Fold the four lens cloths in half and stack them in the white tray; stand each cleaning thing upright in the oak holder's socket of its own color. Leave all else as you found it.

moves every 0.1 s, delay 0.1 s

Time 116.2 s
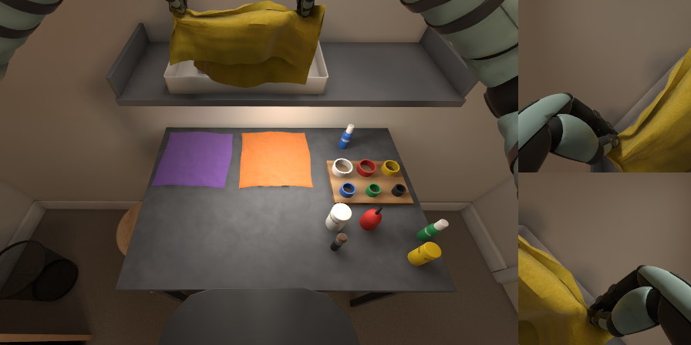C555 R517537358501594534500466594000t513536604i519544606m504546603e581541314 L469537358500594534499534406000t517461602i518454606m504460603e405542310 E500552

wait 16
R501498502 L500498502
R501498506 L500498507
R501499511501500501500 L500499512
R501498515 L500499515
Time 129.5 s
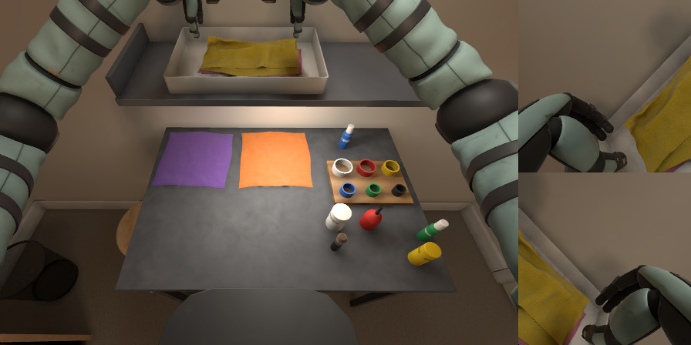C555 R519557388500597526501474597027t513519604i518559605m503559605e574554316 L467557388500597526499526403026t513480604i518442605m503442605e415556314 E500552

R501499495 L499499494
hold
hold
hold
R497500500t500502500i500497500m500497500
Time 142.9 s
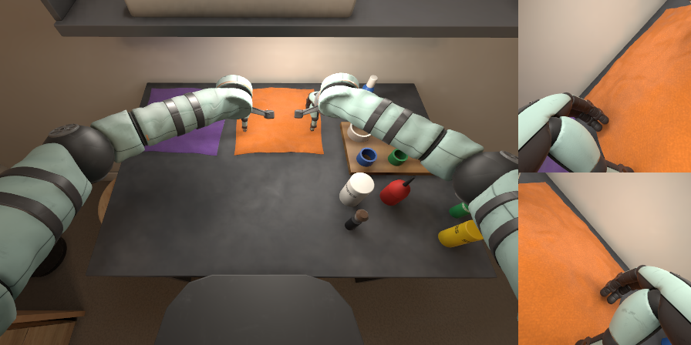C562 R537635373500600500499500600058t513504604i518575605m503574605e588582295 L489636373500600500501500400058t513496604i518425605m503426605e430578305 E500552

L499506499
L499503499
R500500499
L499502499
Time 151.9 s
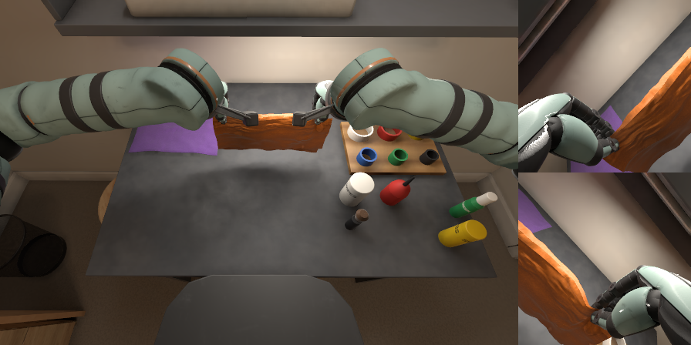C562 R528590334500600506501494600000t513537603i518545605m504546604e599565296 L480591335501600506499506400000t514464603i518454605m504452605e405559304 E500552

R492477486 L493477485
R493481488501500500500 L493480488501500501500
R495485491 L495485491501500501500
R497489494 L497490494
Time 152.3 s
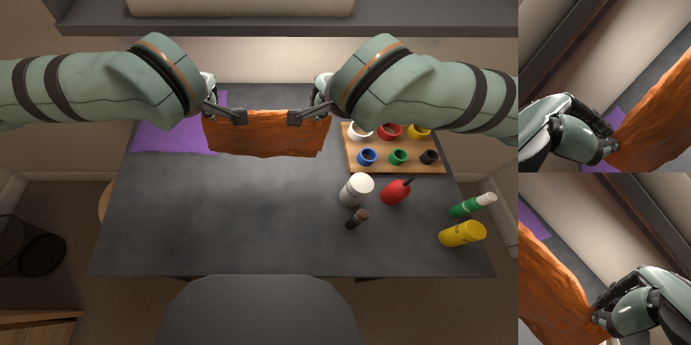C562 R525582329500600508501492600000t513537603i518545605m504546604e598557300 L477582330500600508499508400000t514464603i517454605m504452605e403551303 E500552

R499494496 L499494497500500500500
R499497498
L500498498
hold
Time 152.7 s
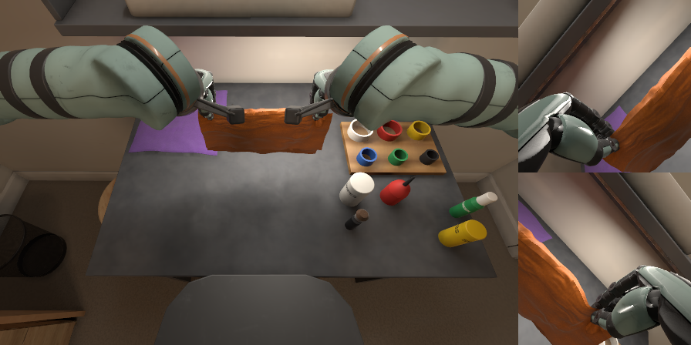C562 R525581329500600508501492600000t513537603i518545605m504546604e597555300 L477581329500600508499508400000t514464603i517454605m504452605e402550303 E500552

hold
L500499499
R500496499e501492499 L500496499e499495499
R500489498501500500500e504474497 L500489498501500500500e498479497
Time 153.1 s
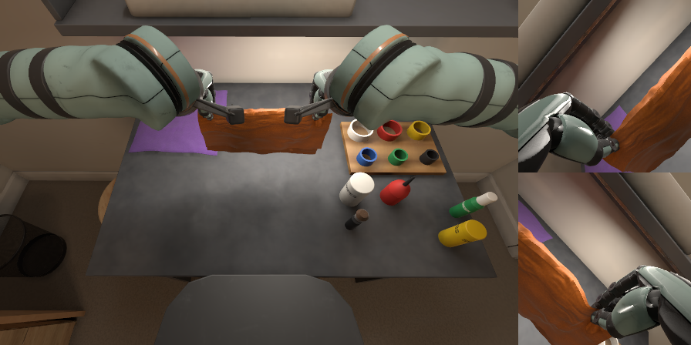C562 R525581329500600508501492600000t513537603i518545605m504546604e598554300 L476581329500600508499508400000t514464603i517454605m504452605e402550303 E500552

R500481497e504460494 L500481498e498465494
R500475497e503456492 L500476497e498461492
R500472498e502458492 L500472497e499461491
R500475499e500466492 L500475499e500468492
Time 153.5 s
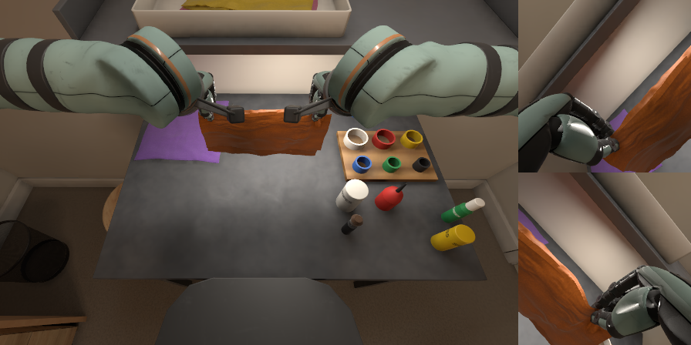C560 R525580333500600509501491600000t513537603i518545605m504546604e599543302 L477580333500600509499509400000t514464603i517454605m504452605e401540305 E500552

R500478499500500500500e500472493 L500478500e500473493
R500482500e500477494 L500482500e500478494
R500483500e500479494 L500482500e500480494
R500481499e500477494 L500481499e500478494
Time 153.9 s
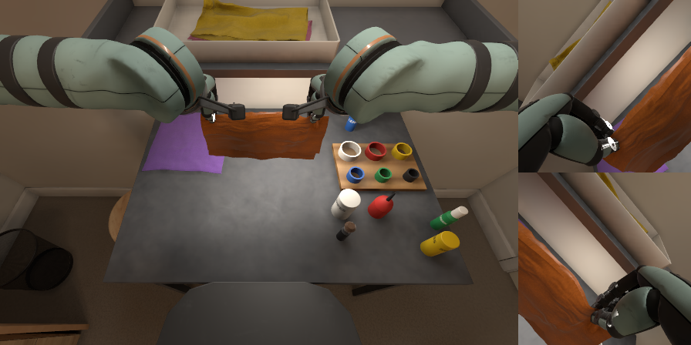C558 R525581338500600509501491600000t513537603i518545605m504546604e599541303 L477581338500600509499509400000t514464603i517454605m504452605e401538306 E500552

R500481498e499477494 L500481498e501478494
R500480499e499476494 L500480499e501477494
R500482500e499476495 L500482500e501477495
R500489500e499482496 L500489500e501483496
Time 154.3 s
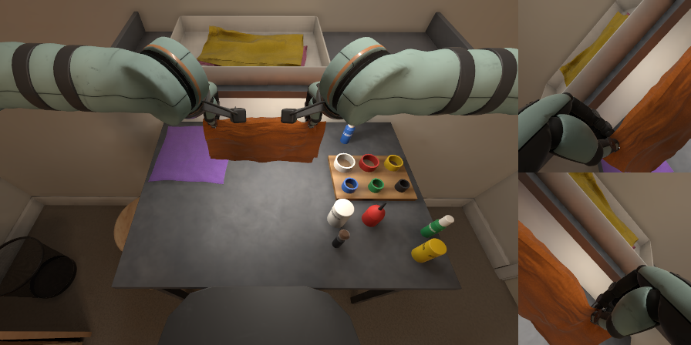C556 R525583342500600509501491600000t513537603i518545605m504546604e599539305 L477583343500600509499509400000t514464603i517454605m504452605e402537308 E500552

R500496499499500500500e499492498 Le500492498
R500499499e498498500
L500500499
hold
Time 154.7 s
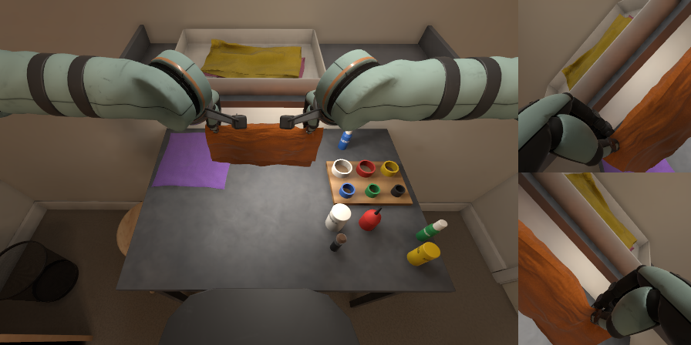C555 R525585343500600508501492600000t513537603i518545605m504546604e599540306 L477585344500600509499509400000t514464603i517454605m504452605e402538308 E500552

L500497498500500500500
hold
L500498498
hold
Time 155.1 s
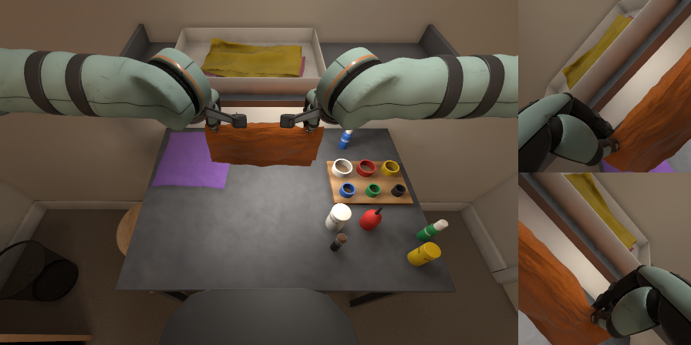C555 R525585343500600508501492600000t513537603i518545605m504546604e599540306 L477585344500600509499509400000t514464603i517454605m504452605e402538309 E500552

R499497499 L500497499
R498492499502500500500 L498492499501500500500
R496484499503500500500 L496485499502500500500
R494476499505500500500 L494476498504500500500
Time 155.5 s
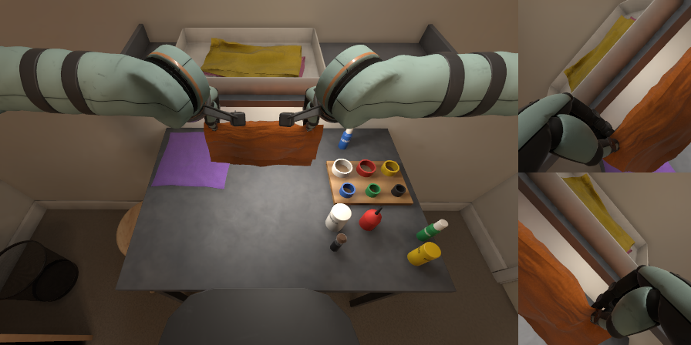C555 R524582343500600510501490600000t513537603i518545605m504546604e598538306 L476582344500600510499510400000t514464603i517454605m504452605e401536308 E500552

R493469499506500500500 L493469499506500500500
R492467499506500500500 L493467499506500500500
R493467500506501500500 L493467500505500500500
R494467501506501500500 L494467501505500500500
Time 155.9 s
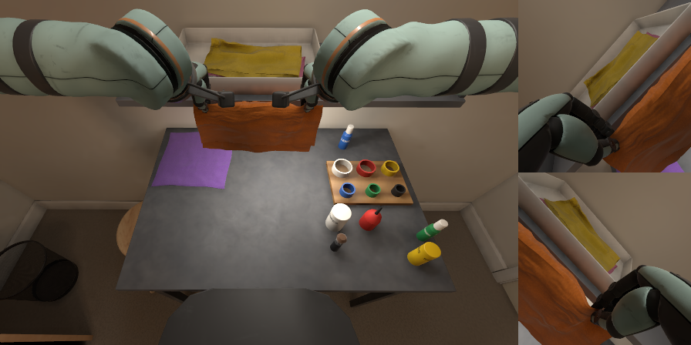C555 R521567344501598520502480598000t513537603i518545605m504546604e595529306 L472567345501598519499519402000t514464603i517454605m504452605e398529304 E500552

R494467502506500500500 L495467502506500500500
R495467503506500500500 L495467503506500500500
R496468505506500500500 L495468505506500500500
R496468507506500500500 L496468507505500500500
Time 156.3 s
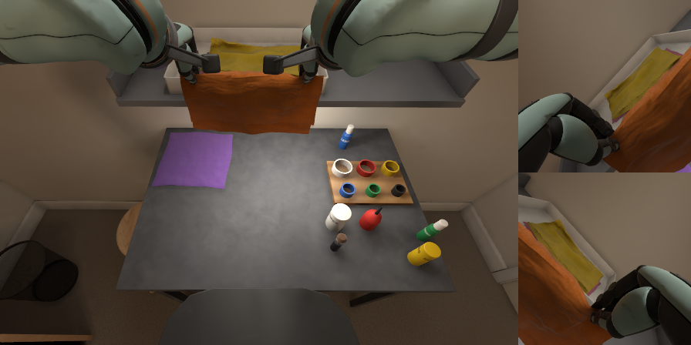C555 R518553347501596528502471596000t513537603i518545605m504546604e593522306 L470553347501596527499528404000t514464603i517454605m504453605e396523301 E500552

R496469510505500500500 L497469509505500501500
R497471513504500500500 L497470513504500500500
R498472515503500500500 L498473516503500500500
R499477515503500500500 L499477516503500500500
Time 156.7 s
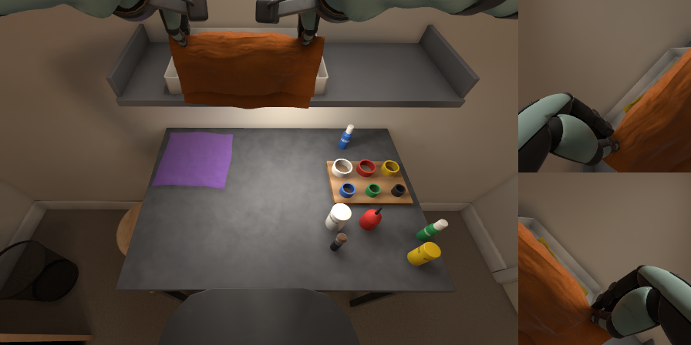C555 R517542353501594533502467594000t513537603i518545605m504546604e590518306 L469542353501595532499532405000t514464603i517454605m504453605e396519300 E500552

R499483514 L499482514
R500488511 L499488510
R500491507 L500492506501500500500
L501495502
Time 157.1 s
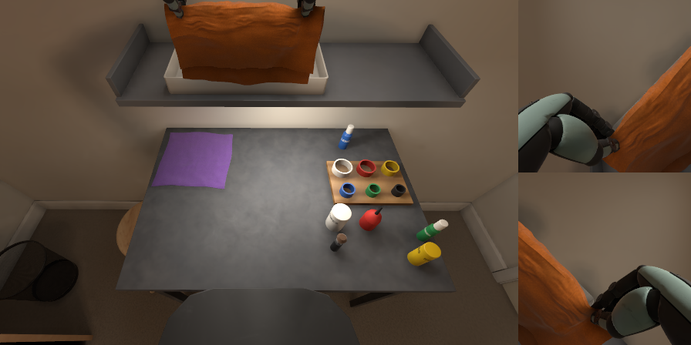C555 R517536358501594534502466594000t513537603i518545605m504546604e588517306 L469537358501594533499533406000t514464603i517454605m504453605e398518301 E500552

L501497500501500500500
hold
L500499498
hold
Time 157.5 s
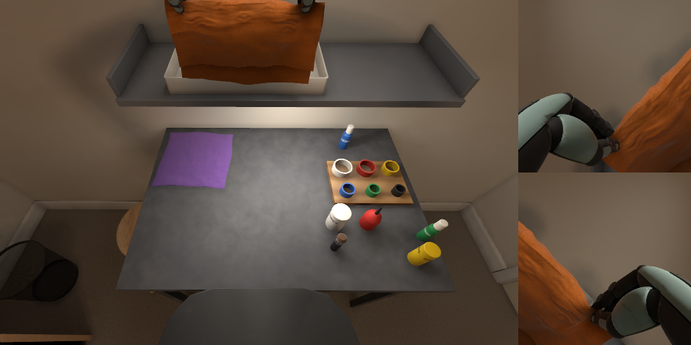C555 R517536358501594535502465594000t513537603i518545605m504546604e588517306 L469536359501594534499534406000t514464603i517454605m504453605e398518301 E500552

hold
hold
hold
hold
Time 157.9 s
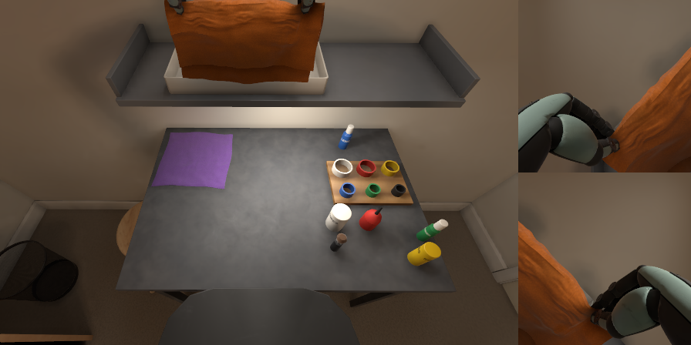C555 R517536358501594535502465594000t513537603i518545605m504546604e588517306 L469536359501594534499534406000t514464603i517454605m504453605e398519301 E500552

hold
hold
hold
R501498502 L500498503
R501498507 L500498507
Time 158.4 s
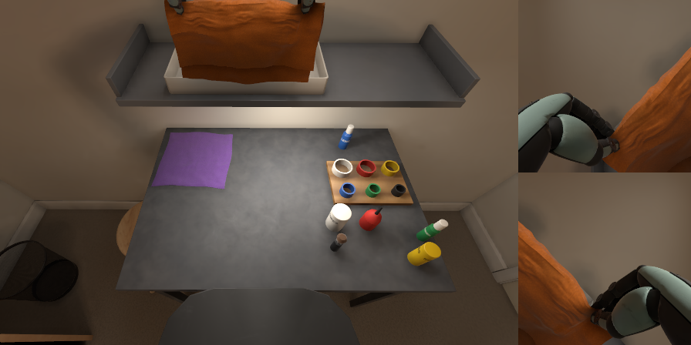C555 R517536358501594535502465594000t513537603i518545605m504546604e588517306 L469536359501594534499534406000t514464603i517454605m504453605e398519301 E500552

R500499512 L501499512
R500499515 L501499517
R500499516 L500499518501501500500
R501499517501501501500 L500499518
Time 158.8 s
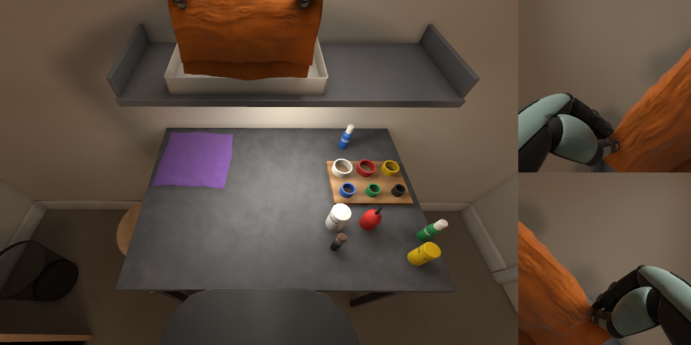C555 R517536365501594534502466594000t513537603i518545605m504546604e586520308 L469536366501594534498534406000t514464603i517454605m504453605e400521303 E500552

R501499516 L500498518501501500500
R501498516 L500498518
R500498516500501500500 L500499517501501500500
R500500515500502500500 L501500517501502500500
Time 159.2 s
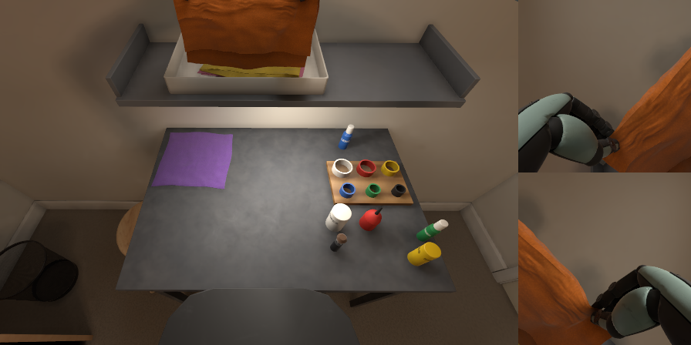C555 R517536372501594534503466594000t513537603i518545605m504546604e584522310 L469537374501594534497534406000t514464603i517454605m504453605e403523306 E500552

R500504513 L500504516
R500508512501502500500 L500508515500502500500
R500511510 L501511513
R500513509501501500500 L501512511501501500500
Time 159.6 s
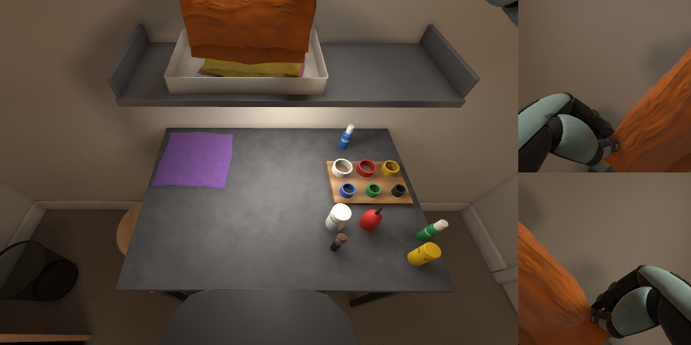C555 R517540379502594534506466594000t513537603i518545605m504546604e581525311 L469540382502594534494534406000t514464603i517454605m504453605e405527308 E500552

R501514509500501500500 L501513511501501500500
R501514509 L500514511
R501513510 L500514510499500500500
R500513511499500500500 L500513510
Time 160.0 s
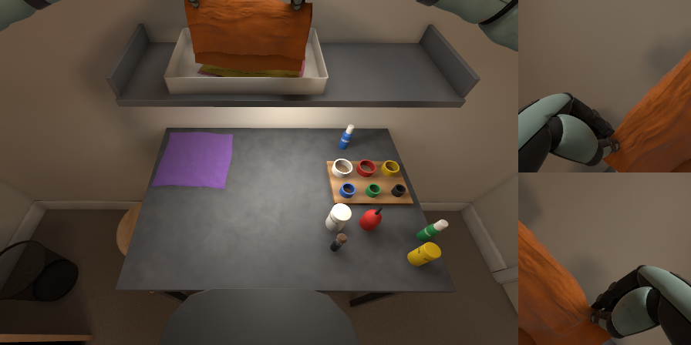C555 R517547384502594534506466594000t513537603i518545605m504546604e580529313 L469547388502594533493533406000t514464603i517454605m504453605e407531310 E500552

R500513511 L500513511499500500500
R500512511499500500500 L501512512
R501509511 L501509511
R501507510 L500507509500500500500
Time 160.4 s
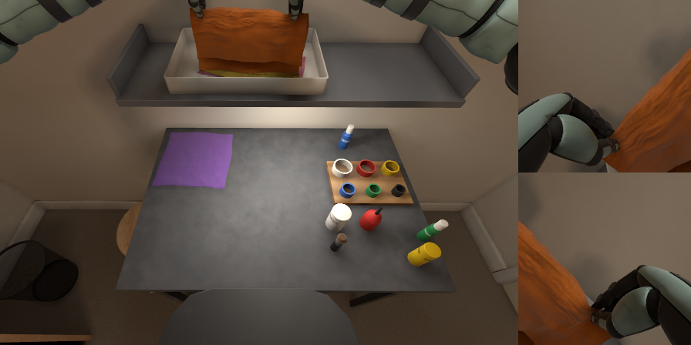C555 R517553390502595532506468595000t513537603i518545605m504546604e578532314 L469553394502595532493532406000t514464603i517454605m504453605e409535312 E500552

R501504507 L500504507
R500501504 L500501504500500500500
R500500501500500501500 L500500501
hold
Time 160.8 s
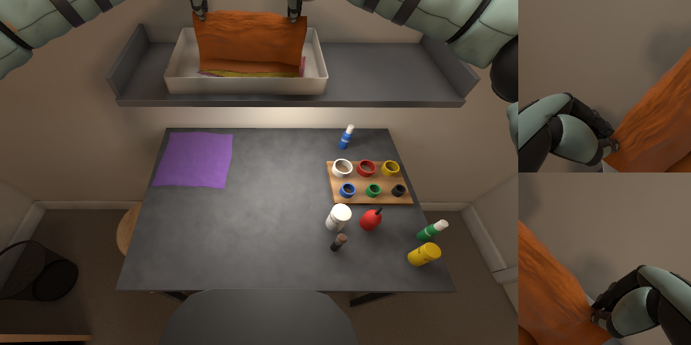C555 R517555393502595532506468595000t513537603i518545605m504546604e576534315 L469555396502595532493532405000t514464603i517454605m504453605e411536312 E500552

L501498498
hold
hold
hold
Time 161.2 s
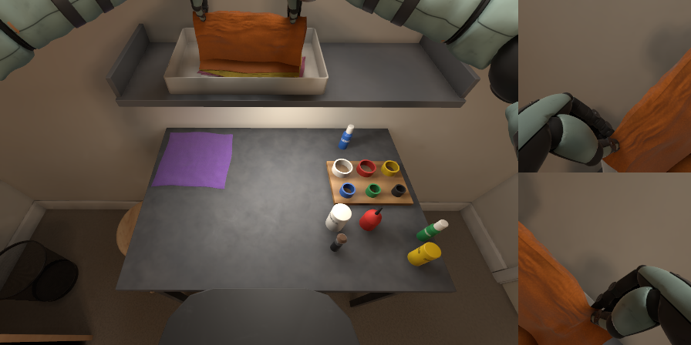C555 R517555393501595532507468595000t513537603i518545605m504546604e577534315 L469555396502595532493532405000t514464603i517454605m504453605e411536312 E500552

hold
R501498498
hold
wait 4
R500499496 L500499496
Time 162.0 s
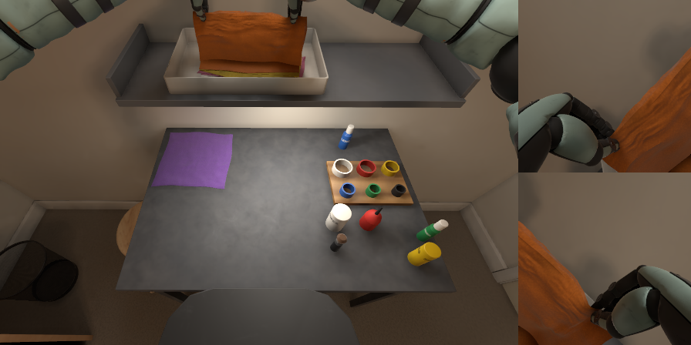C555 R517555393501595532507468595000t513537603i518545605m504546604e577534315 L469555396502595532493532405000t514464603i517454605m504453605e411536312 E500552

R500499494500500499500 L500499494
R500501492 L500501491
R500504492 L500504490500499500500
R500507495 L499507494
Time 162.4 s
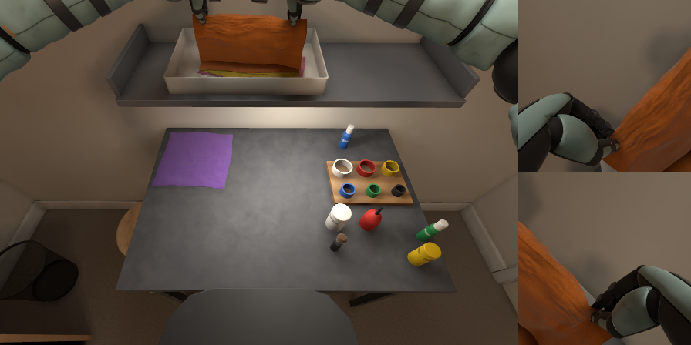C555 R517556390502595532506468595000t513537603i518545605m504546604e578534314 L469556393502595532494532405000t514464603i517454605m504453605e409536312 E500552

R501509500 L500509500
R500508505 L501508505499501501500
R500506507 L500506508
R501504508 L500504509
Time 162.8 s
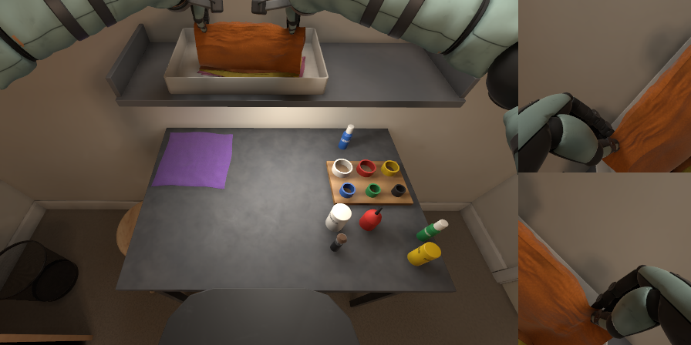C555 R517561393502595532506468595000t513537603i519545605m504546604e577537315 L469561396502595531493531405000t514464603i517454605m504453605e410539312 E500552

R501503509 L501502509
R500503509500501500500 L500502509
R500504508 L500503510
R500504509500500500500 L500504510
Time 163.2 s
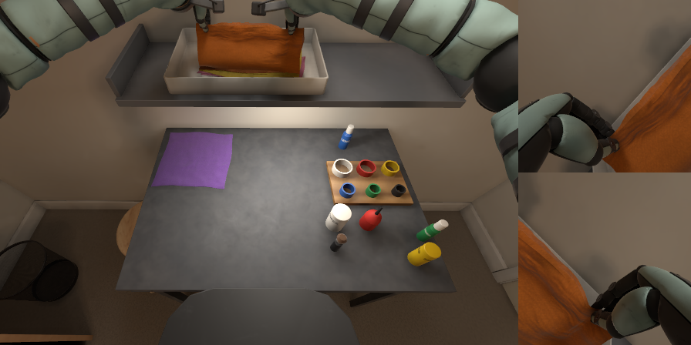C555 R517563397503595531507469595000t513537603i518545605m504546604e574538316 L469562400502595531493531405000t514464603i517454605m504453605e413540314 E500552

R501504510499500500500 L500504509
R501504509 L501504509499501500500
R500503508 L501504509
R500504508500500500500 L500504508
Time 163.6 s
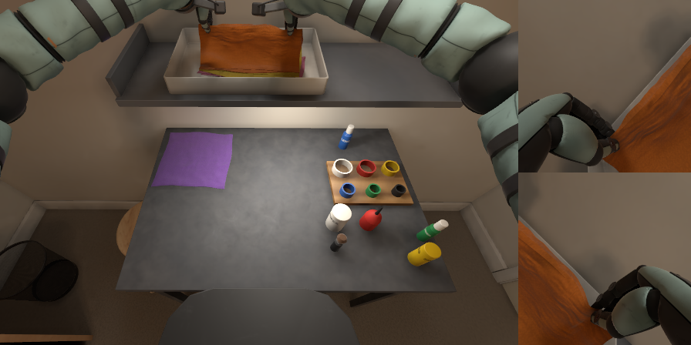C555 R517565402503595530507470595000t513537603i519545605m504546604e571539316 L469565405502596529492529405000t514464603i517454605m504453605e417541315 E500552

R500505508 L500505508
R501505508 L500505508
R500505508 L501506508
R500506508 L500506508
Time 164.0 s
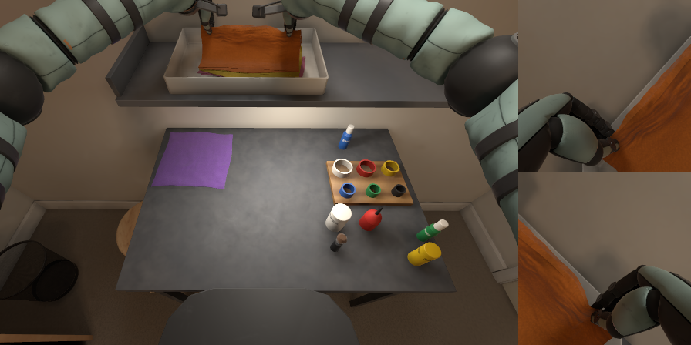C555 R517569406503595530507470595000t513537603i518545605m504546604e567541317 L469569410502596529493529405000t514464603i517454605m504453605e421543316 E500552

R501506508 L500506507
R501505506 L500505506
R501504504 L500505504
R500503502 L501503502
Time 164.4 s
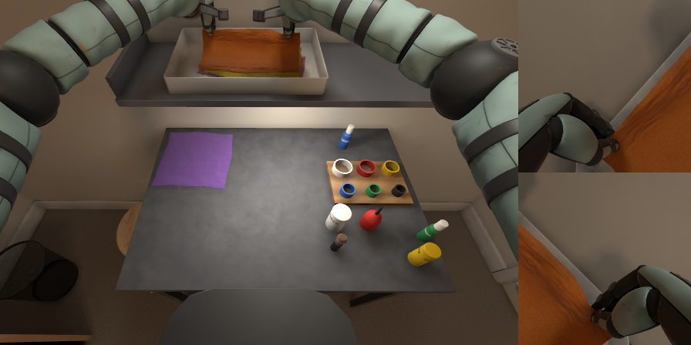C555 R518572410503595530507470595000t513537603i519545605m504546604e564542317 L470572413502596529492530405000t514464603i517454605m504453605e424544317 E500552

R500502501 L500501501
hold
hold
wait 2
R500499499 L501499499
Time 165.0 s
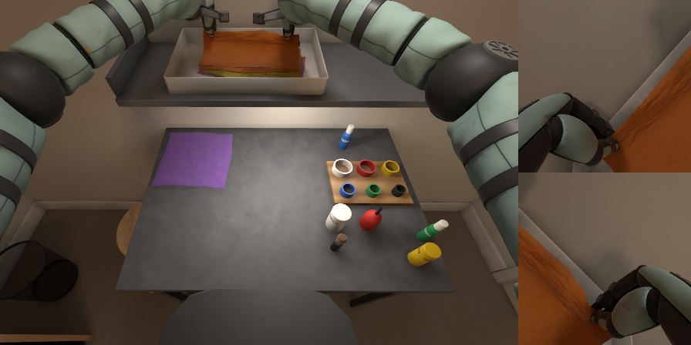C555 R518572410503595530507470595000t513537603i519545605m504546604e564543318 L469572414502595530493530405000t514464603i517454605m504453605e425545317 E500552

R500500499 L501500499
R500501499 L500502499500499500500
R501502499 L500503499
R501502499 L500502499
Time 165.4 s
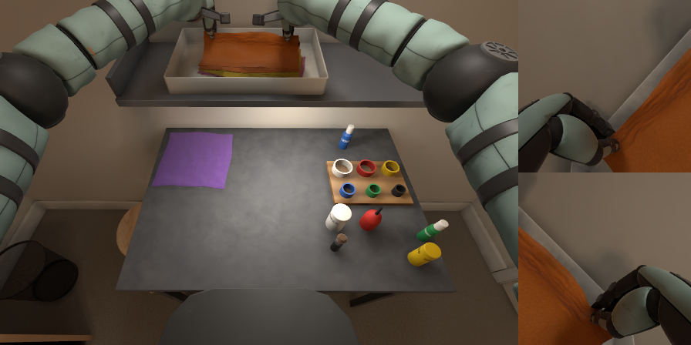C555 R518573411503595530507470595000t513537603i518545605m504546604e563543318 L470574414502596530493530405000t514464603i517454605m504453605e425545317 E500552

R500502499499500501500 L500501499
R500501499 L500501499
hold
R500499498 L500499498
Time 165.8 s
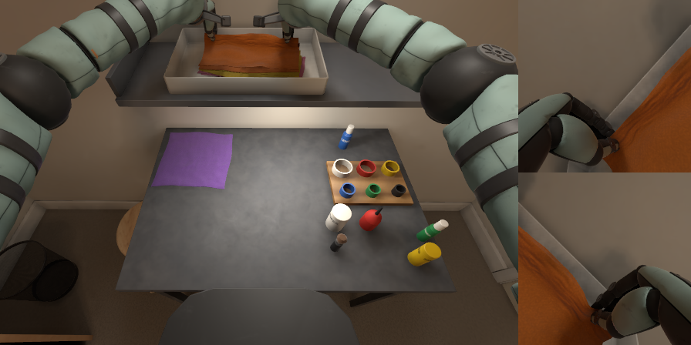C555 R517574411502596529507471595000t513537603i518545605m504546604e563544318 L470575415502596530493530405000t514464603i517454605m504453605e426546317 E500552

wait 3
Rt503522488i498482491m500495497 Lt502478488i499518491m499508496
Rt501507496i499494497m500502500 Lt501492496i500506497m499500499
Rt500490501i500508500m500510502 Lt499509501i500492500m499492501
Rt500483502i500513500m500512502 Lt499515501i500487500m500489500
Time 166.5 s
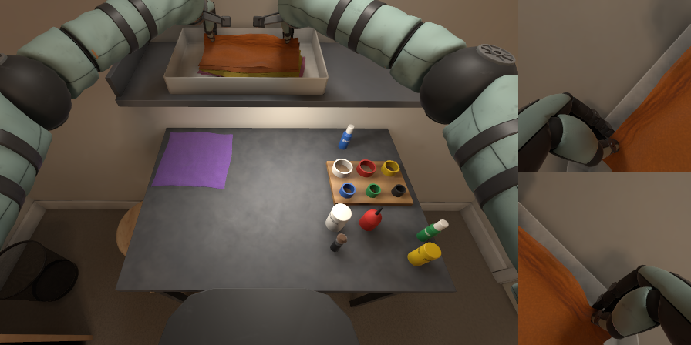C555 R517574411502596529507471595004t512533603i518548605m503551605e563544318 L470575415502596530493530405005t513467603i518451605m503448605e426546317 E500552

Rt501481502i500514500m500511501 Lt499517501i500486500m500490500
Rt500489501i500509500m500505500 Lt500511501i500492500m500495500
Rt500496500i500503500 Lt500504500i500498500
hold
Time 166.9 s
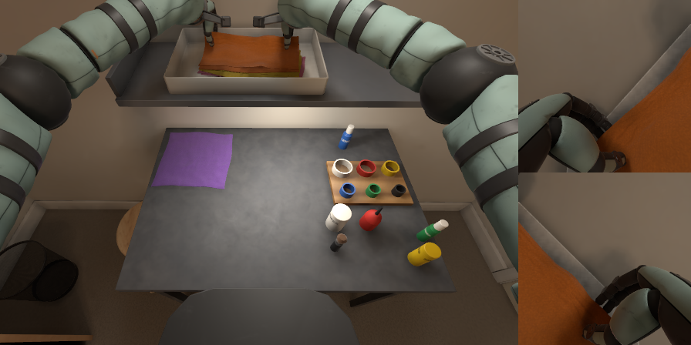C555 R517574411502596529507471595027t513519604i518559605m503559605e563544318 L470575415502596530493530405027t513480604i518441605m503441605e426546317 E500552

hold
Rt500501500
hold
hold
